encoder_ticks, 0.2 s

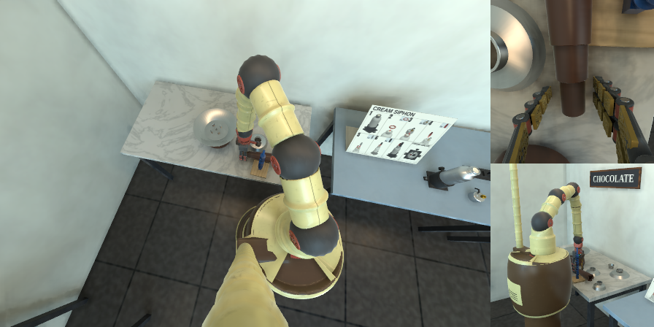R joints -22 53 16 102 1 8 -57, 503 190 27, 0 0 -100, -98 21 0, 66. Torso joints 323. Camera 35 194 1068, 36 -1 -93, -1 -100 0
1800,2650,2233,3211,2056,2144,1402,66,323

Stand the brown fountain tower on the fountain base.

1800,2650,2233,3211,2052,2145,1406,26,323
